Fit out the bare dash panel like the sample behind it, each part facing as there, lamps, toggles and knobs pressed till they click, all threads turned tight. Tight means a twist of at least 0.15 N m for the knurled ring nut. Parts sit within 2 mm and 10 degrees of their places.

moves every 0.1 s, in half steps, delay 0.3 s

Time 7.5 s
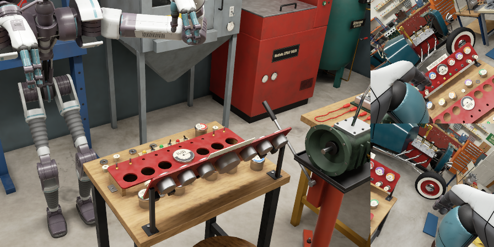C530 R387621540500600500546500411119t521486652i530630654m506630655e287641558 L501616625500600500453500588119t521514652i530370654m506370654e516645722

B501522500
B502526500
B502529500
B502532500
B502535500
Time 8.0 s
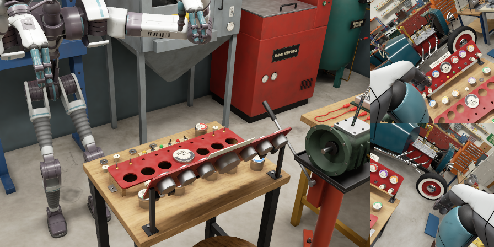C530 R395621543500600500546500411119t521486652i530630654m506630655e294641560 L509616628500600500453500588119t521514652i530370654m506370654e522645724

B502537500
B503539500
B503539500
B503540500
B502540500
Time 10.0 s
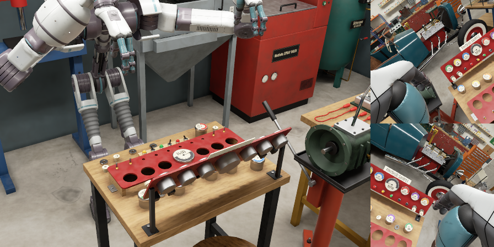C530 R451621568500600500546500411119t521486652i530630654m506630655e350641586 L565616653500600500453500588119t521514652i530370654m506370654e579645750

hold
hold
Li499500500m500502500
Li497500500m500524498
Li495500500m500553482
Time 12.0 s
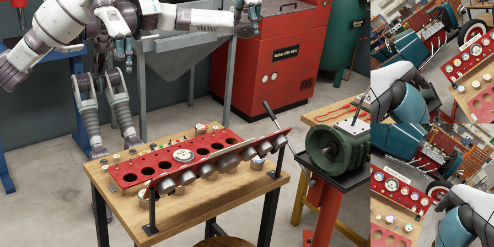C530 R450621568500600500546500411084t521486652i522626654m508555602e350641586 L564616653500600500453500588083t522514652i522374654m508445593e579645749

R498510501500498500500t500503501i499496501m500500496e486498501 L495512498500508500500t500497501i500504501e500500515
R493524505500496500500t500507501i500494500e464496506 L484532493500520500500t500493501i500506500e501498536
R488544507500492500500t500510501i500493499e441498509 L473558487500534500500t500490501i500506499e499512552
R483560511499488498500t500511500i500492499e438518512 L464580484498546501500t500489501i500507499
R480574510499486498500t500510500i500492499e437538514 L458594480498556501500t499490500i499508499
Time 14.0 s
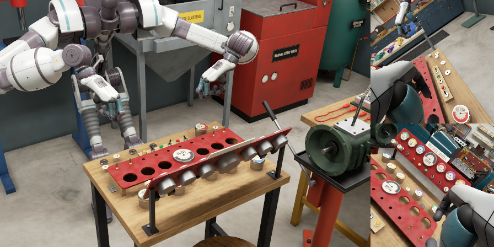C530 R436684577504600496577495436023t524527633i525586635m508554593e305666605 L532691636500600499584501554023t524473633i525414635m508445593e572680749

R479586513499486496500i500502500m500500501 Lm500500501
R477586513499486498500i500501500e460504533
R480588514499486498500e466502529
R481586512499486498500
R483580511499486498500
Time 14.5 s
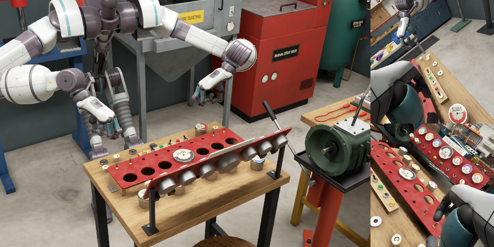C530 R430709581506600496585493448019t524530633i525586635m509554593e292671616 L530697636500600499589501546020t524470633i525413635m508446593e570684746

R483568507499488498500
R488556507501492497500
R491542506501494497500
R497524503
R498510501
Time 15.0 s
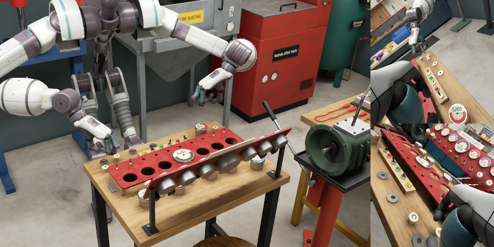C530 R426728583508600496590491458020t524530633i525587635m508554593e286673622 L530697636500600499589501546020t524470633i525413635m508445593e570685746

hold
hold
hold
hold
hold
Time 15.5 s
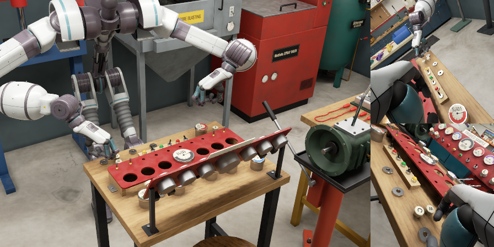C530 R425732584509600496591491459020t524530633i525587635m508554593e285673623 L530697636500600499589501546020t524470633i525413635m508445593e570685746

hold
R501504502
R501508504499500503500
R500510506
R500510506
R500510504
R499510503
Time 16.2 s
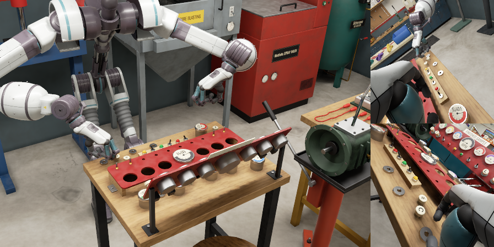C530 R425733584508600496591491459020t524530633i525587635m508554593e286674623 L530697636500600499589501546020t524470633i525413635m508445593e570685746

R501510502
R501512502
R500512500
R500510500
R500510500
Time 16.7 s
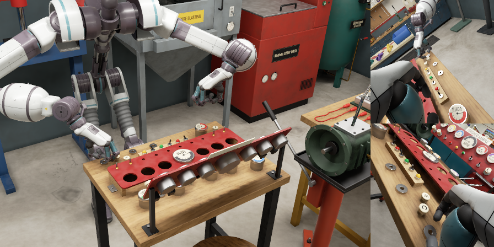C530 R425735585508600496591491459020t524530633i525587635m508554593e286675623 L530697636500600499589501546020t524470633i525413635m508445593e570685746

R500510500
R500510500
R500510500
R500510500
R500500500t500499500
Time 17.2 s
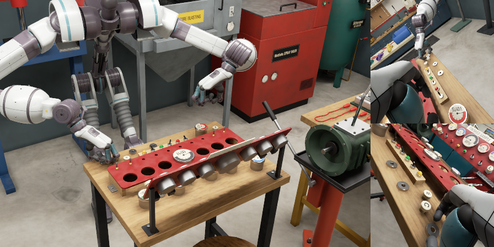C530 R425738585508600496591491459020t524530633i525587635m508554593e286676623 L530697636500600499589501546020t524470633i525413635m508445593e570685746

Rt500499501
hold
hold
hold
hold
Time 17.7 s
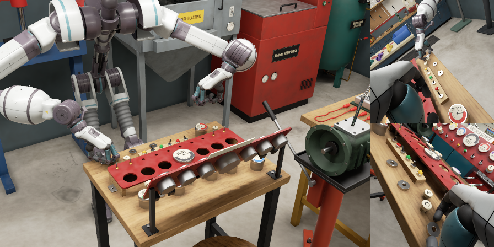C530 R425738585507600496591492459020t524530633i525587635m508554593e286676623 L530697636500600499589501546020t524470633i525413635m508445593e570685746

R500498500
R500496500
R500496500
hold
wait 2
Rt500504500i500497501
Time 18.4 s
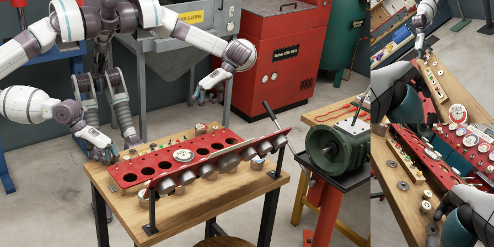C530 R425738585508600496591491459020t524530633i525587635m508554593e286676623 L530697636500600499589501546020t524470633i525413635m508445593e570685746

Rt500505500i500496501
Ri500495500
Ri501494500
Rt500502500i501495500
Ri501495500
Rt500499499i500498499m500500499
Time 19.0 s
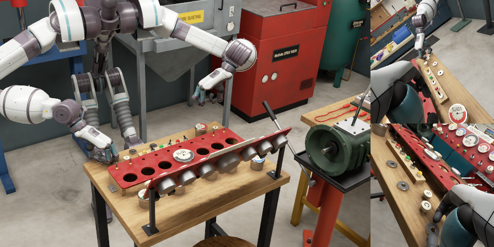C530 R425738585508600496591491459014t524534634i526582636m508554593e286676623 L530697636500600499589501546020t524470633i525413635m508445593e570685746

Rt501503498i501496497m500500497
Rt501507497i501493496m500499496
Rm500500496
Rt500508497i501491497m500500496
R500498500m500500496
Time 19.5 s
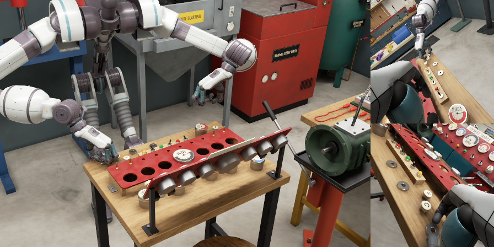C530 R425738585508600496591491459012t524534633i526579635m508554591e286676623 L530697636500600499589501546020t524470633i525413635m508445593e570685746

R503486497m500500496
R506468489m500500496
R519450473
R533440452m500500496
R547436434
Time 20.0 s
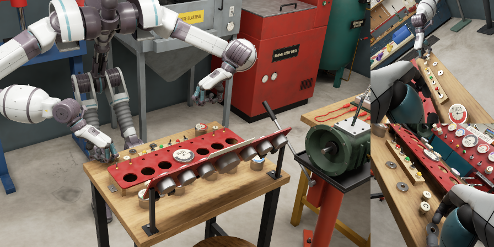C530 R426736585508600496591491459012t525534634i526579636m509554585e286676623 L530697636500600499589501546020t524470633i525413635m508445593e570685746

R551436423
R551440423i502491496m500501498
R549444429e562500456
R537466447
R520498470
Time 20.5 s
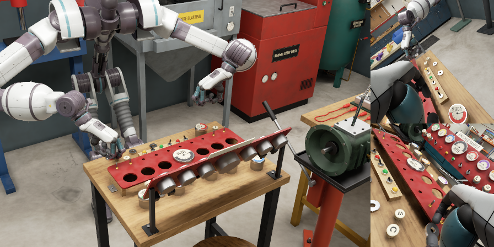C530 R437719568507600496591492459012t525534634i526579636m509554580e299678613 L530697635500600499589501546020t524470633i525413635m508445593e570685746

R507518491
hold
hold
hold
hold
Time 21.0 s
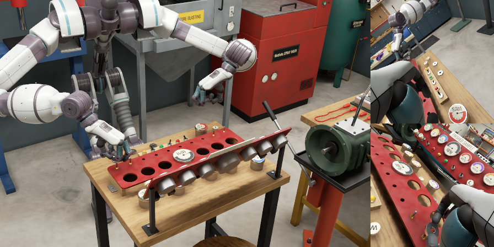C530 R442717561507600496591492459012t525534634i527579636m509555579e306679608 L530697635500600499589501546020t524470633i525413635m508445593e570685746

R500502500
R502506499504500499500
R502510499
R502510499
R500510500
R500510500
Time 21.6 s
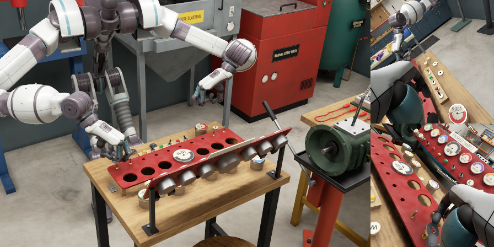C530 R442717561508600497591491459012t525534634i527579636m509555579e306679608 L530697636500600499589501546020t524470633i525413635m508445593e570685746

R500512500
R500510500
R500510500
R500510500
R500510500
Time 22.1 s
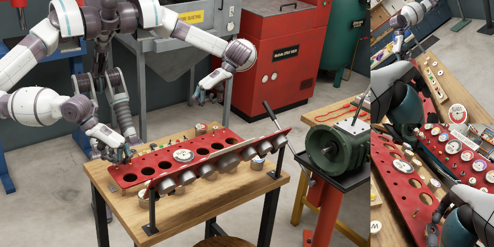C530 R442721561508600498591492459012t525534634i527579636m509555579e306680609 L530697636500600499589501546020t524470633i525413635m508445593e570685746

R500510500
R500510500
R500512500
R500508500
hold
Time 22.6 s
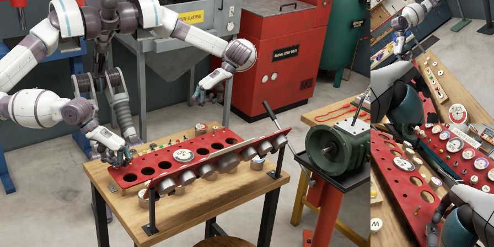C530 R442723561508600497591491459012t525534634i527579636m509555579e306681609 L530697636500600499589501546020t524470633i525413635m508445593e570685746

hold
Rt501506498i501493497m500501500
Rt500502499i500498499m500501500
Rt500499500i500501500m500499500
Rm500499500
Rt500498500i500501500
Ri500502500
Rt500496500i499504500
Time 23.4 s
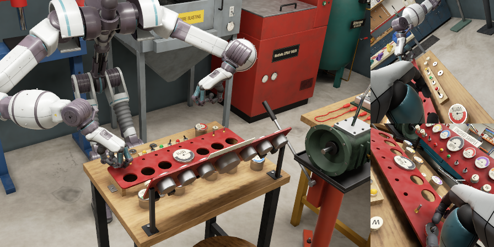C530 R442724561508600497591491459013t524534633i527579636m509555579e306681610 L530697636500600499589501546020t524470633i525413635m508445593e570685746

R500502500t500494500i499507500m500500504
Rt500496500m500500507
Rt500499500i499503499m500499510
R500496500t500502500m500500509
R501476502m500500506
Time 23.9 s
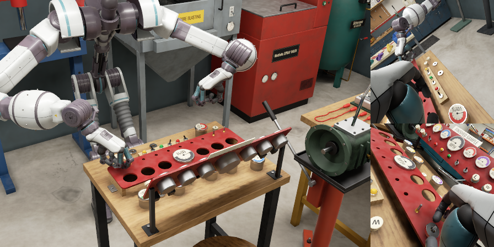C530 R442725561508600498591492459022t524527633i526586636m509555583e306682610 L530697636500600499589501546020t524470633i525413635m508445593e570685746

R502460510500496500500
R512464545500478500500m500500502
R524482581500458500500
R530498602500446500500
R530506608500444500500e517506493
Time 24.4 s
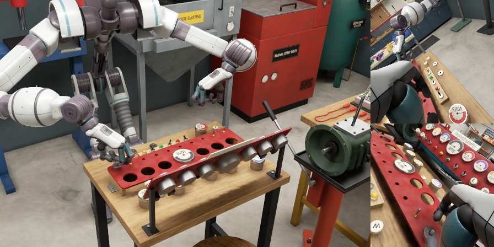C530 R443719564508600498593491464021t524529633i525587635m509554592e306680609 L530697636500600499589501546020t524470633i525413635m508445593e570685746

R529516611502442499500e522510491
R530522607502444499500
R525538595502450499500
R522548575502460499500
R512554545502476499500
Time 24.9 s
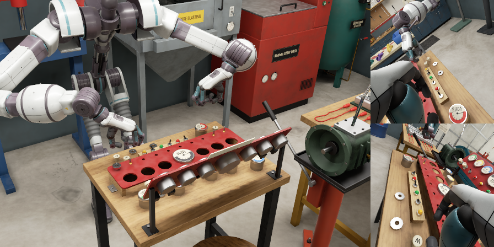C530 R451721591509600501599491512020t524530633i525587635m509554593e311682607 L530697636500600499589501546020t524470633i525413635m508445593e570685746

R505548517
R499530503
hold
hold
hold
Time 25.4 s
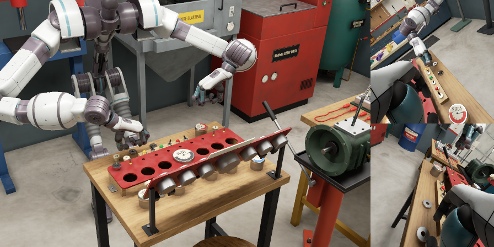C530 R454732602509600503595491530020t524530633i525587635m509554593e314689608 L530697635500600499589501546020t524470633i525413635m508445593e570685746

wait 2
R500502500
R498504505
R497508508
R497510508498500501500
R496510506
R498510505
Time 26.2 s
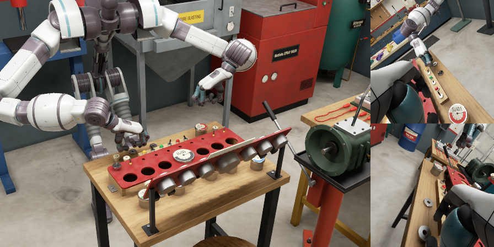C530 R453732602509600503595491530020t524530633i525587635m509554593e314689608 L530697636500600499589501546020t524470633i525413635m508445593e570685746

R498510505
R499510503
R500510500
R500510500
R500510500
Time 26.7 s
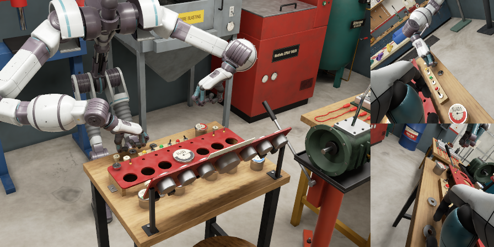C530 R453735604508600502595491530020t524530633i525587635m509554593e313690609 L530697636500600499589501546020t524470633i525413635m508445593e570685746

R500510500
R500510500
R500510500
R500510500
R500500500
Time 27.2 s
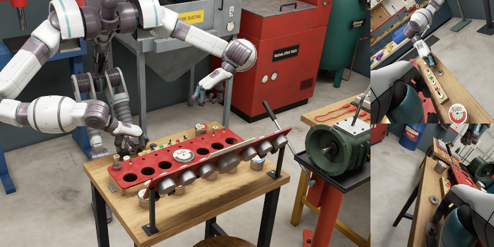C530 R453738604508600502595491530020t524530633i525587635m509554593e313691610 L530697636500600499589501546020t524470633i525413635m508445593e570685746

hold
hold
hold
hold
hold
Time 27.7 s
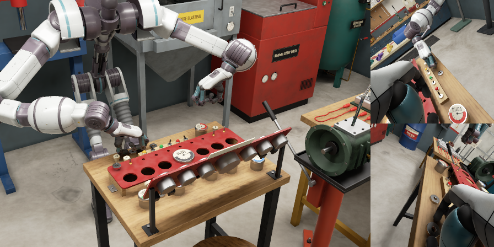C530 R453738604508600502595491530020t524530633i525587635m509554593e313691610 L530697636500600499589501546020t524470633i525413635m508445593e570685746

R500498500
R500496500
R500496500
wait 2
Rt500502500i500498500
Rt500505500i501495500
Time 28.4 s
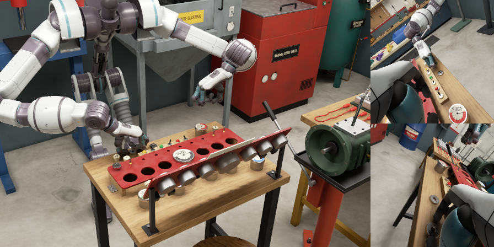C530 R453738604508600502595491530020t524530633i525587635m509554593e313691610 L530697636500600499589501546020t524470633i525413635m508445593e570685746

hold
Ri501495500
Ri500495500
Rt500501500i500495500
Rt500498500i500499500
Rt500502498i500497498m500500498
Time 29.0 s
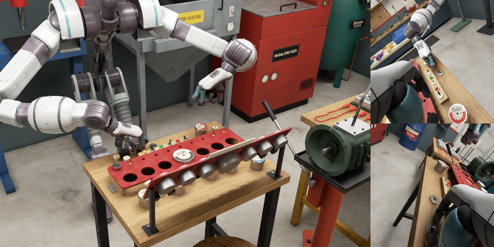C530 R453738604508600502595491530013t524534633i526581635m509554593e313691610 L530697636500600499589501546020t524470633i525413635m508445593e570685746

Rt501506497i501494497m500499496
R500500500t501507497
Rt500508498i501491497m500500496
R500498500m500500496
R499494498t500508497i502491496m500500496
R501480493500502500500m500500496
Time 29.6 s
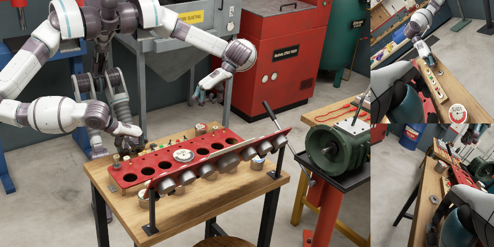C530 R453738604508600502595491530012t525534633i526580635m509553589e313691610 L530697636500600499589501546020t524470633i525413635m508445593e570685746

R502464484500508500500
R501452461500518500500m500500496
R501448437500530500500
R503448421500538500500m500501497
R504448414500540500500
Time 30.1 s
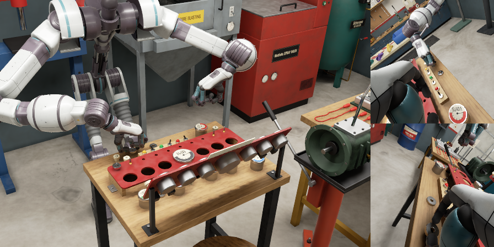C530 R453733602508600502596491527012t525534633i526579636m509554583e313688609 L530697636500600499589501546020t524470633i525413635m508445593e570685746

R505448410499540498500
R504452412498542501500m500501499
R501458418498540501500e509478486
R502466430498534501500
R502492456497520499500
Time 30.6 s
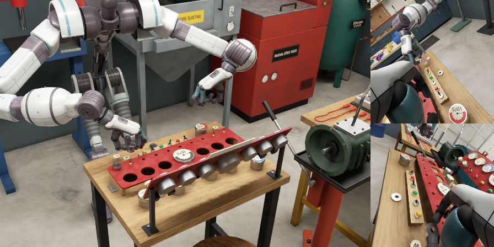C530 R454719581509600500599491494012t525534633i526579636m509555580e314684606 L530697636500600499589501546020t524470633i525413635m508445593e570685746

R502518484497508499500
R499522498
hold
hold
hold
